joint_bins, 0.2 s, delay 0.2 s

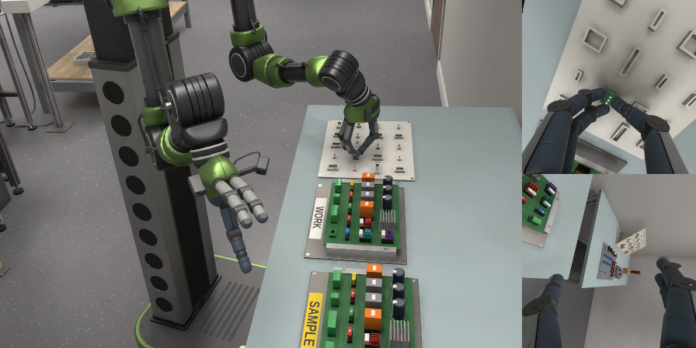R joints 44 6 129 1 -109 -1, 460 -583 258, 67 -62 -41, 30 -28 91, 126, tips 0 -75 146, 12 74 147, -12 74 147. L joints -28 -1 108 -33 -92 -121, 446 84 28, -8 -2 -100, 79 61 -8, 3, tips 0 10 145, 12 -13 147, -12 -5 145. Torso joints 693. Base. Camera 767 -1145 787, -37 75 -54, 92 39 -8

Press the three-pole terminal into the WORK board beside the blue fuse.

128 128 128 128 128 128 255 128 128 128 128 128 128 128 128 128 124 132 131 127 120 127 0 128 128 128 128 128 128 128 128 129 128 128 128 128
